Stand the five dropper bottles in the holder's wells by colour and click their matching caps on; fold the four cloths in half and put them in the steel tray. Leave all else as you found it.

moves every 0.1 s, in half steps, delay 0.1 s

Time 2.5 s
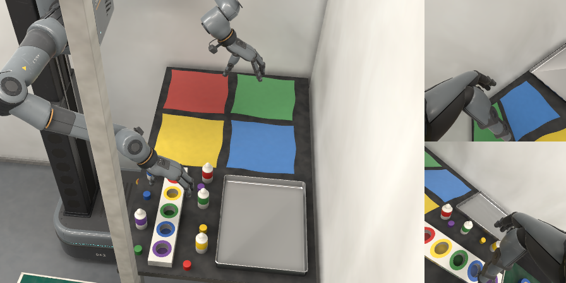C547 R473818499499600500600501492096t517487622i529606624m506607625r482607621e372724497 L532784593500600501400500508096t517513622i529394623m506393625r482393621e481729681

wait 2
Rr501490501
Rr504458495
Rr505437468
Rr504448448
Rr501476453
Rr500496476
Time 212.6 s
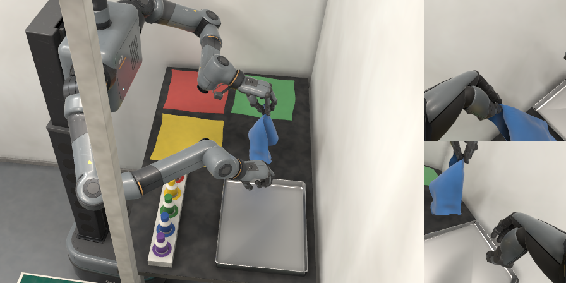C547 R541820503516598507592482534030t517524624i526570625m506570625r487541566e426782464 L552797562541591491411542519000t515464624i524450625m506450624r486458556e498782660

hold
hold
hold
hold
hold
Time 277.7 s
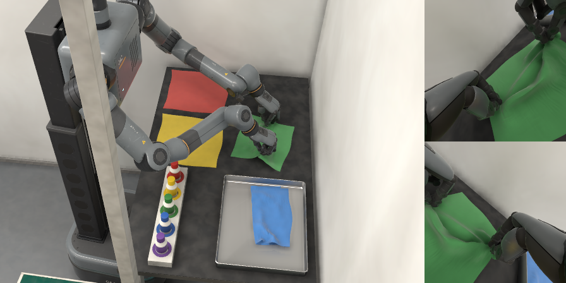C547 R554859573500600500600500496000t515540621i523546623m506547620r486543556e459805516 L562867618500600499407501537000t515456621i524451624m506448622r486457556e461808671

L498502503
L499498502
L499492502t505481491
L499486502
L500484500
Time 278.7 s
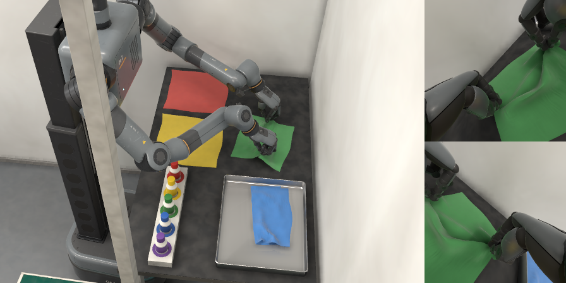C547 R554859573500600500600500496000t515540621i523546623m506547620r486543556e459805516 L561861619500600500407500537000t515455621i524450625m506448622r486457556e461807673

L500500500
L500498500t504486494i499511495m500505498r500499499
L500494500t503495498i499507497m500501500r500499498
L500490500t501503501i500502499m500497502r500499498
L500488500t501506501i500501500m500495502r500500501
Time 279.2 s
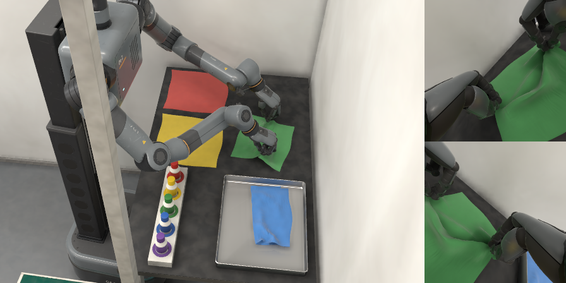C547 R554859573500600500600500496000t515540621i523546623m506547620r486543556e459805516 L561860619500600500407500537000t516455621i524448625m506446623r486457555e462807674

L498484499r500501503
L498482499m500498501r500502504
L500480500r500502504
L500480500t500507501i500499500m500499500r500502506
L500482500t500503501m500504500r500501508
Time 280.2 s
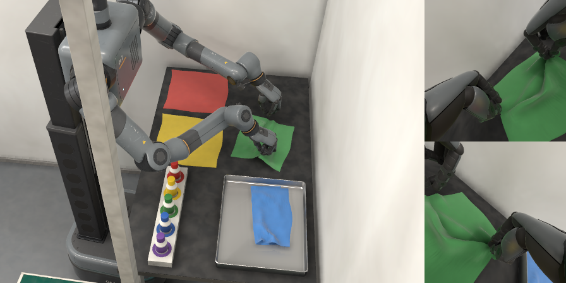C547 R554859573500600500600500496000t515540621i523546623m506547620r486543556e459805516 L561853619500600500407500537000t516463623i524447625m506448625r487459566e462806675

Lt501500501i500498499m500496500
L499504502500500497500t501506500i500496498m500490500
L497508500498500496500t500512500i501485500m500486500
L496510499497498495500t500516500i502478501m500485500
L496512502498498493500t500518500i502478501m500484500
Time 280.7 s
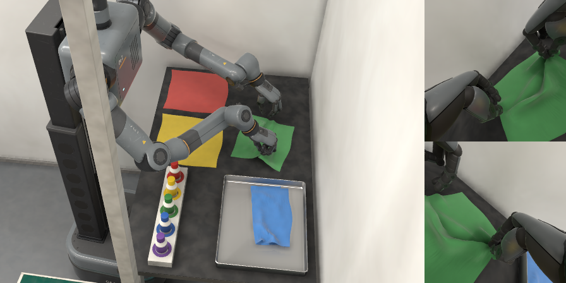C547 R554859573500600500600500496000t515540621i523546623m506547620r486543556e459805516 L561854619503600498407503536021t517472624i525435625m506435625r487459566e460806675

L496514502499500492500t500517500i502483500m500483500
L494514501496500492500
L494514501496498492500m500493500
L494514501498498493500i500498500
L496514499498498493500
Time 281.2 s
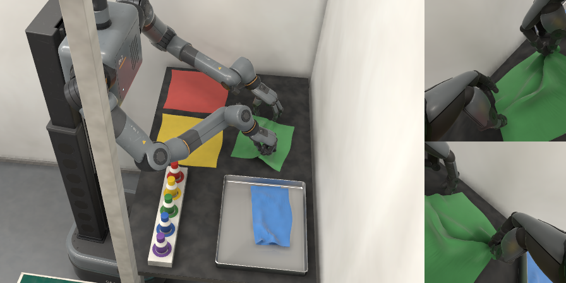C547 R554859573500600500600500496000t515540621i523546623m506547620r486543556e459805516 L560858619510599496407511535054t517489624i527418625m506418625r487459566e455809675

L494514501497498490500
L496514502497498490500
L496514502496498492500
L497512500498498493500
L496512499498500493500
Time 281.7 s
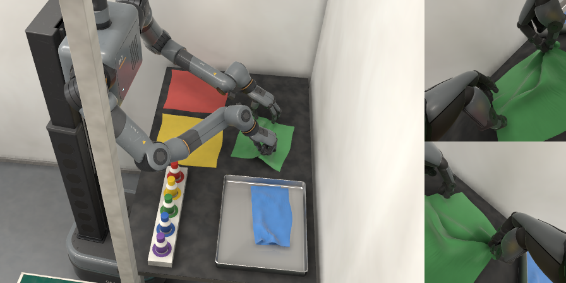C547 R554859573500600500600500496000t515540621i523546623m506547620r486543556e459805516 L559862619518598494408519533055t517489624i527418625m506418625r487459566e450811673

L497510500498500493500
L497508500498498496500
L497504500
hold
hold
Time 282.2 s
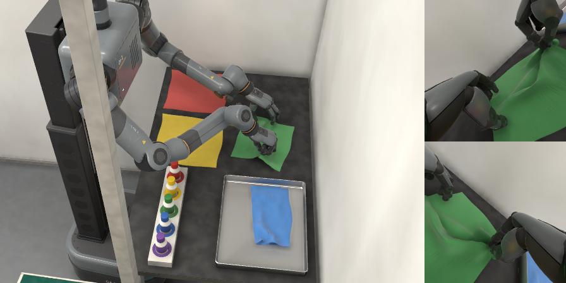C547 R554859573500600500600500496000t515540621i523546623m506547620r486543556e459805516 L559864619521598493408522532055t517489624i527418625m506418625r487459566e447813671

hold
L500500500
L500502500
hold
L501502498
hold
L500504500
hold
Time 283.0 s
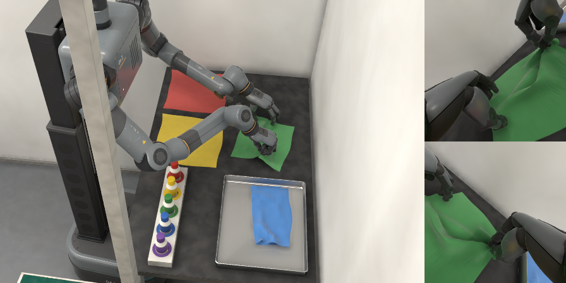C547 R554859573500600500600500496000t515540621i523546623m506547620r486543556e459805516 L559864619521598493408522532055t517489624i527418625m506418625r487459566e447813671

L500502500
L500502500
hold
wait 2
L494502501
L488502503
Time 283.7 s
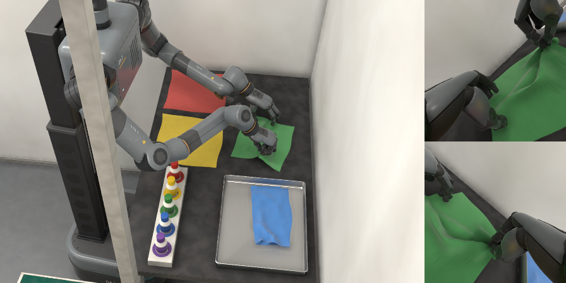C547 R554859572500600500600500496000t515540621i523546623m506547620r486543556e459805516 L558865619521598493408522532054t517488624i527418625m506418625r487459566e447813671

L482504503
L478504503
L473504502
L472506503t500504500
L473508504
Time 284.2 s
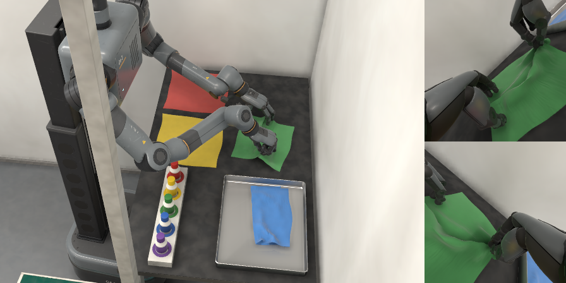C547 R554859572500600500600500496000t515540621i523546623m506547620r486543556e459805516 L553865620521598493408522532051t517485623i527418625m506418625r487459566e442813672

L475508503500500500500t500506500
L475508503t500508501
L479508504t501510501
L485508503
L488508503t501512500
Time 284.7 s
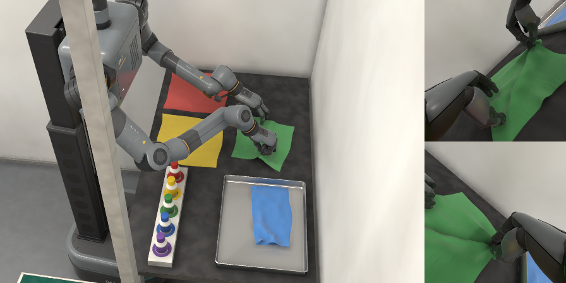C547 R554859572500600500600500496000t515540621i523546623m506547620r486543556e459805516 L548865621521597493408523533049t517483624i527418625m506418625r487459566e437813673

Lt500513500
Lt500514500
Lt500514500
Lt500515500
L500500500t500515499
L499498502500500503500t500515499
L500498500501500506500
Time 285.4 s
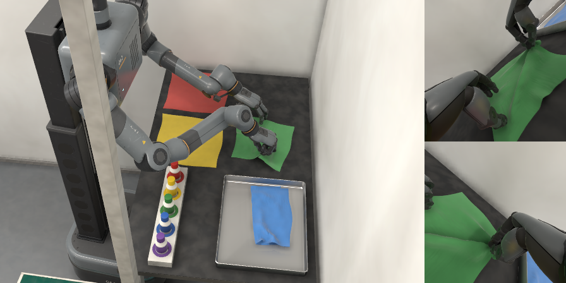C547 R554859572500600500600500496000t515540621i523546623m506547620r486543556e459805516 L547864621521598493408522533059t517493624i527418625m506418625r487459566e437812674

L512496494503498510500t499505499
L524494489504496511500t499501500
L534496486504496514500t499492501
L537498486504496514500t500490501
L537500486504496514500
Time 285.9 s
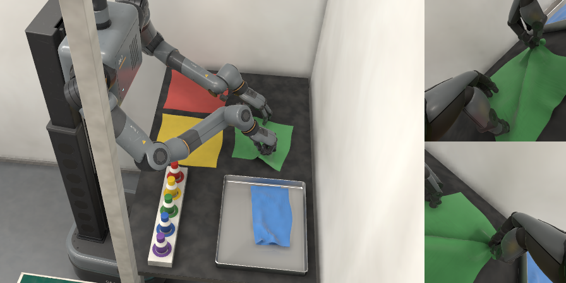C547 R554859573500600500600500496000t515540621i523546623m506547620r486543556e459805516 L553864619511599496405511531062t516496624i527418625m506418625r487459566e448812672

L532502489503496512500t500495500
L523506493504498508500
L515512494502498504500
L508512496500498503500
L504508498
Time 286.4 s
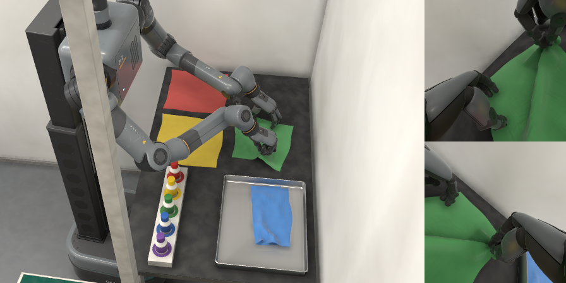C547 R554859572500600500600500496000t515540621i523546623m506547620r486543556e459805516 L559866616502600499404502528055t517489624i527418625m506418625r487459566e457812667

L503504500
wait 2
L500502500
L500504500t501498500
L500506500
hold
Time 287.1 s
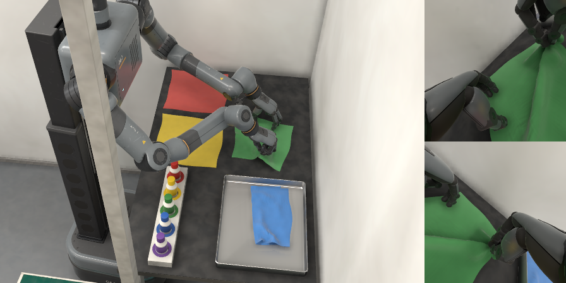C547 R554859573500600500600500496000t515540621i523546623m506547620r486543556e459805516 L560867616502600499404502528056t517490624i527418625m506418625r487459566e457812667

hold
hold
L500508500
Lt501497500
hold
hold
L500506500m500499500
hold
Lt501496500
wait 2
Lt501494500i500504500m500504500
Li500505500m500505500
L500508500t500494500
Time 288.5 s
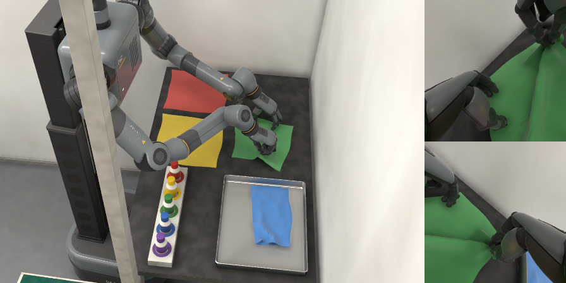C547 R554859573500600500600500496000t515540621i523546623m506547620r486543556e459805516 L559867616501600499404502528053t516490623i527421625m506420625r487459566e457812667

Lt500499500i500505500m500505500
Li499506500m500505500
Li499506500m500505500
Li499506500m500505500
Li499507499m500505500
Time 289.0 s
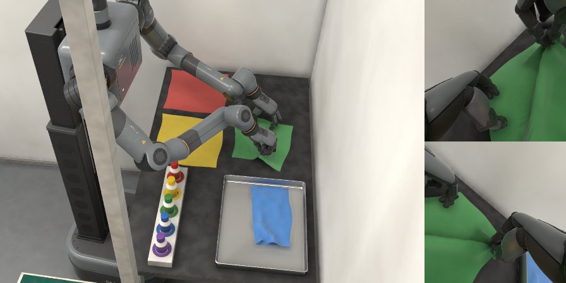C547 R554859572500600500600500496000t515540621i523546623m506547620r486543556e459805516 L560867616502600499404502528048t516491623i526427625m506426625r487459566e457812667

Lt501498500i499507499m500505500
Li499507499m500505500
Li500504500m500505500
Li500504500m500506499
Li500504500m500501499
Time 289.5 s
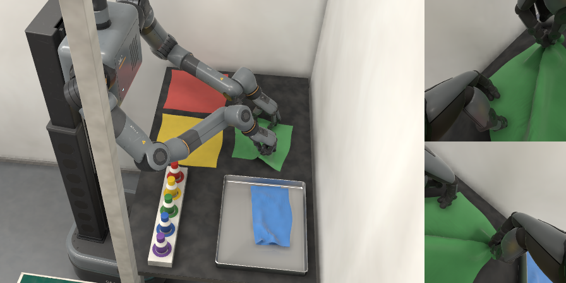C547 R554859572500600500600500496000t515540621i523546623m506547620r486543556e459805516 L560867616502600499404502528042t516491623i525436624m506430625r487459566e457812667

Li500504500
Li500504500m500498500
Li500504500
Li500505500
Li500505500
Li499506499
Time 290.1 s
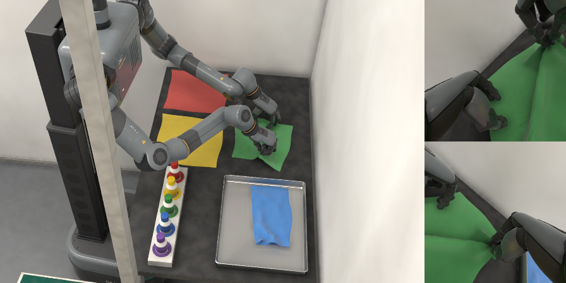C547 R554859572500600500600500496000t515540621i523546623m506547620r486543556e459805516 L560866616502600499404502528038t516491623i525441625m506430624r487459566e457812667

Lt501493500i500503499m500501500
Lt501482498i499507497m500506498r500500498
Lt502472496i499512495m500510497r500500497
Lt503467494i499513495m500512496
Lt503473494i499510497m500510497r500500497
Lt502483495i499509498m500509498r500500497
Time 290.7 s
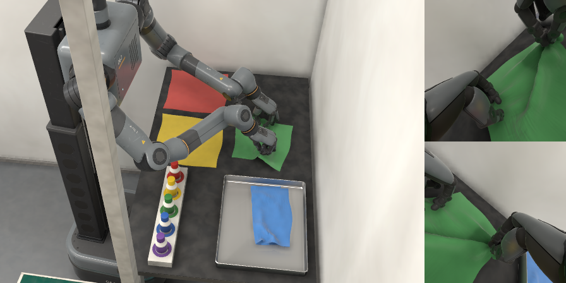C547 R554859573500600500600500496000t515540621i523546623m506547620r486543556e459805516 L559867616502600499404502528004t518467621i524452621m506441621r487459564e457812667

Lt501486496i499511498m500507499
L500506503t501488496i499512496m500506499r500500497
Lt502486495i499512495m500506499
Lt503483494m500507499r500499497
Lm500507499
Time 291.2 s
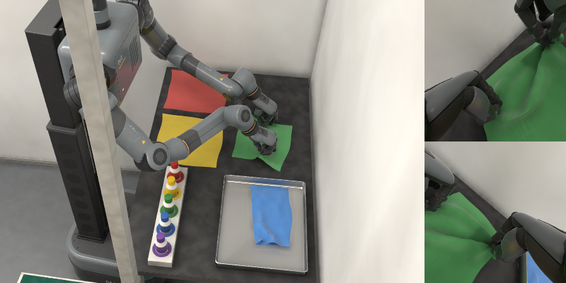C547 R554859572500600500600500496000t515540621i523546623m506547620r486543556e459805516 L560867616502600499404502528000t516464621i523456623m506449620r487459559e457812667

Lt504482493m500507498r500499498
Lt504481493m500507498r500499498
Lm500507497
L498508503r500499499
L500500500500500500500t504481493
L499500502m500507497
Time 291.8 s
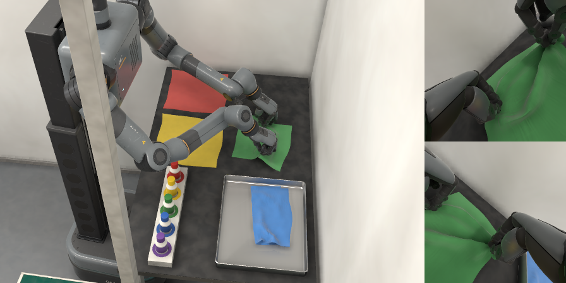C547 R554859572500600500600500496000t515540621i523546623m506547620r486543556e459805516 L560867616502600499404503528000t516462621i523455623m506451621r486457556e457812667

L498500503500500503500
L496494502
L498486499t504481492m500507496
L500484500
L500484500
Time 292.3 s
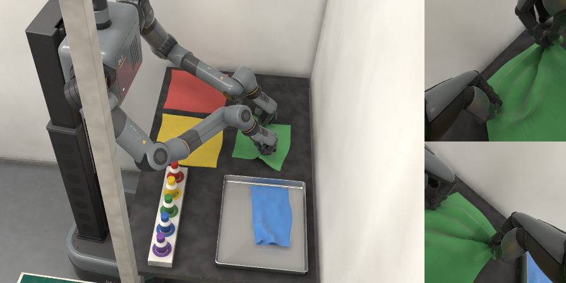C547 R554859573500600500600500496000t515540621i523546623m506547620r486543556e459805516 L559865616501600499404501528000t515461621i523455623m506454621r486457556e457812668

L498484499
L498484499
L500486500
L500488500
L500490500
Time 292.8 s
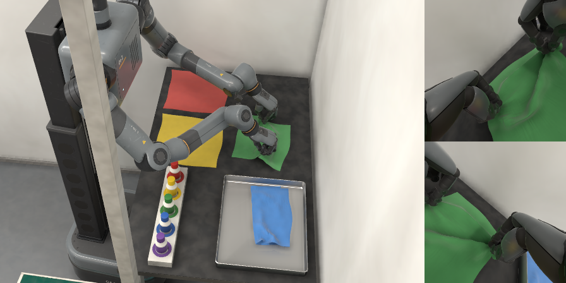C547 R554859573500600500600500496000t515540621i523546623m506547620r486543556e459805516 L559861616501600499404501528000t515461621i523455623m506454621r486457556e458812668

L500494500502502501500
hold
L500498497500500500500
hold
hold
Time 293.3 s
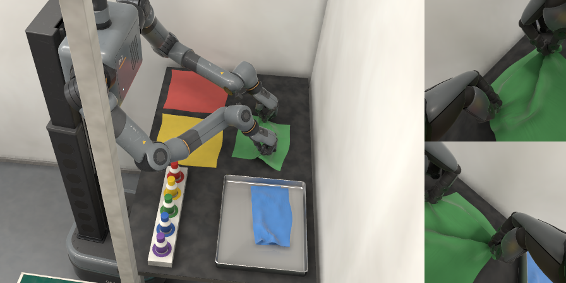C547 R554859573500600500600500496000t515540621i523546623m506547620r486543556e459805516 L559860616501600500404501528000t515461621i523455623m506454621r486457556e458811668

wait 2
R500496500 L500496500
R500490497 L500490500
R501484496500498500500 L500482500
R501480496 L500478497
R502476494500498500500 L500474497500498500500
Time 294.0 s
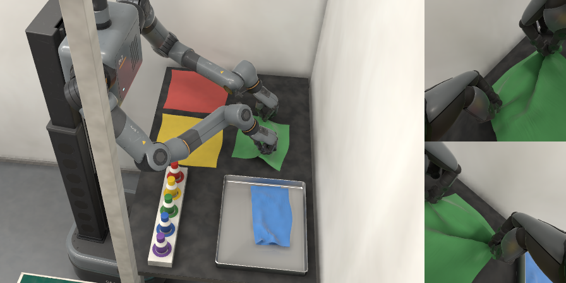C547 R554857572500600500600500497000t515540621i523546623m506547620r486543556e459805515 L559857616501600500404501528000t515461621i523455623m506454621r486457556e458811669

R501472493500496500500 L500470497
R502470491500496500500 L501466496
R502468491500496500500 L502464494502498501500
R503468490 L502466494
R503468487500498500500 L503468490
